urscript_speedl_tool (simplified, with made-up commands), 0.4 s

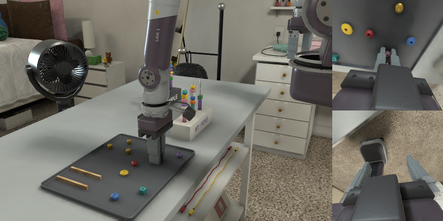R 459 208 1103, 0 100 0, 72 0 69, 94. L -30 407 738, 1 100 -1, 47 0 88, 14. Base. Camera 1206, -1 35 94, 100 1 0

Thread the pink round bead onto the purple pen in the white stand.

right: speedl(in_tool([0.000, 0.000, 0.000, 0.00, 0.00, 0.00]), a=5)
right: rq_move(0)
left: speedl(in_tool([-0.001, 0.010, -0.057, 0.00, 0.00, 0.00]), a=5)
left: rq_move(220)
set_base([0.000, 0.000, 0.000])
